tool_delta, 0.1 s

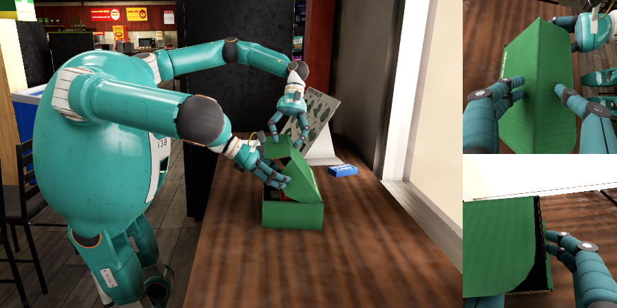R 138 381 916, 84 53 -10, -13 2 -99, 14, tips 0 -15 145, 12 15 146, -12 16 147. L 163 312 1052, -20 81 -56, -98 -17 10, 46, tips 0 32 146, 12 -31 146, -12 -31 147. Base. Camera 527, 0 32 95, 100 1 0

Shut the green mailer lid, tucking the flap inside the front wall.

R499502484500500500510t500494500i500505500m500504500 L500500500500500500501t500500499i500500500m500500500 B500500500
